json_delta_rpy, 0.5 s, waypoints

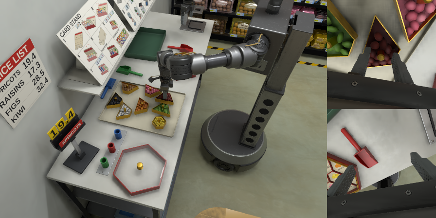R 589 -241 204, 0 0 -100, -17 -98 0, 110. L 487 369 55, 0 0 -100, 29 -96 0, 42. Base. Camera 69 1313 1186, 26 -57 -78, -91 -41 -1

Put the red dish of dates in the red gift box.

{"right": {"position": {"x": -0.1, "y": -0.6, "z": -0.1}}, "left": {"position": {"x": 0.0, "y": 0.0, "z": -4.0}, "rotation": {"roll": 0.0, "pitch": -0.2, "yaw": 0.1}, "grip": 0.02}}
